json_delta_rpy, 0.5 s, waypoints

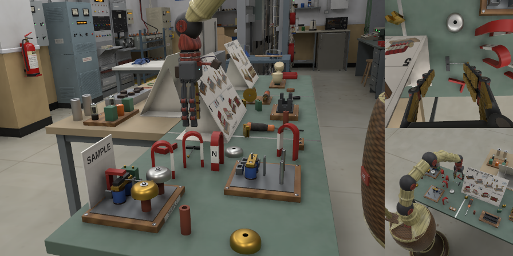R 661 -199 109, -1 1 -100, 7 100 1, 73. Base. Camera 445 798 400, 21 -93 -31, -98 -20 -5

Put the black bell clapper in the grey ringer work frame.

{"arm": {"position": {"x": 2.5, "y": -1.3, "z": -57.6}, "rotation": {"roll": -0.4, "pitch": -0.5, "yaw": 0.5}}, "base": {"forward": 0.1, "left": 0.2, "turn_left": 0.0}}
